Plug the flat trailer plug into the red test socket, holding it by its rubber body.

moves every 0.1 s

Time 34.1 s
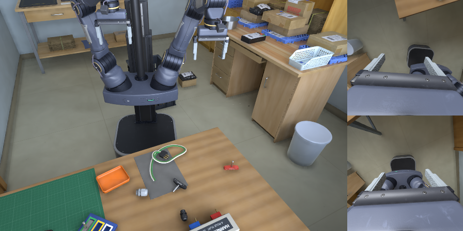C539 R442593488500600500400500492110e397567543 L540604478500600500400500492110e530572552

R499499501 L499499501
B503500499
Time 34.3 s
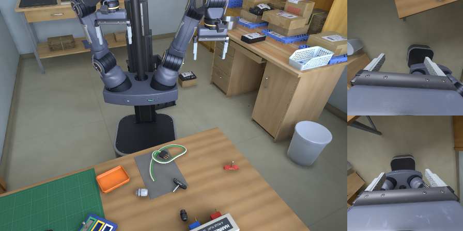C539 R442593489500600500400500492110e397567543 L540604479500600500400500492110e530572552

B511501497
B523503493
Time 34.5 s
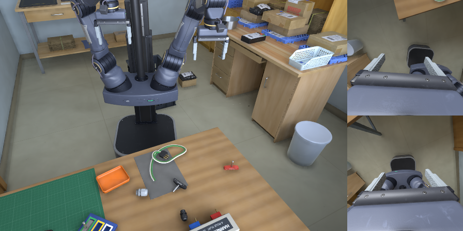C539 R441592487500600500400500493110e397567542 L539604477500600500400500493110e530572549

B534504489
B544505486
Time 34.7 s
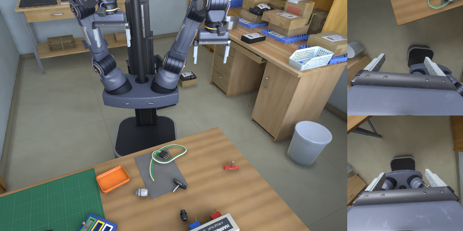C539 R441593478500600500400500495110e398567536 L539604466500600500400500495110e531572542

B552505484
B560506482
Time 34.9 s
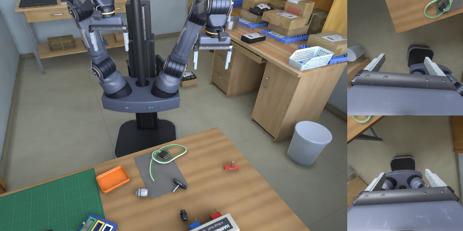C539 R441592467500600500400500497110e398567527 L538604453500600500400500497110e532572529

B565506480
B568507479
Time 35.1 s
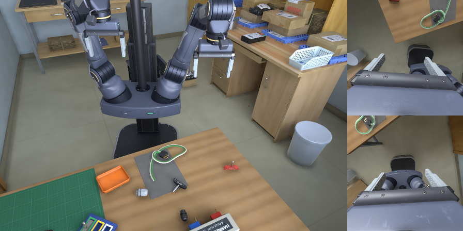C539 R440593454500600500400500500110e399567515 L537604436500600500400500500110e532572514

B568507479
B568507479
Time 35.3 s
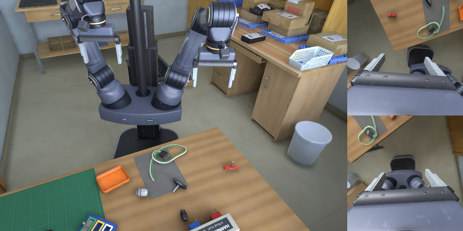C539 R439593440500600500400500503110e400567503 L535604420500600500400500503110e533572497

B565506480
B559506482
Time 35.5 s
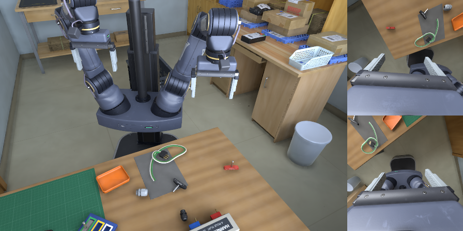C539 R437593427500600501400500506110e400567491 L533604404500600501400500506110e533572481

B552505484
B545505486
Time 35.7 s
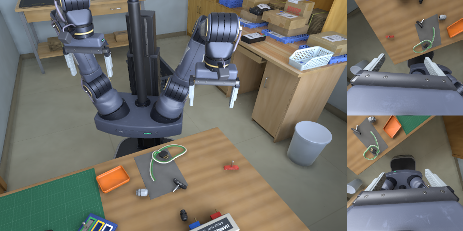C539 R435593417500600500400500508110e400567481 L531604392500600500400500508110e532571468

B533504490
B522503493
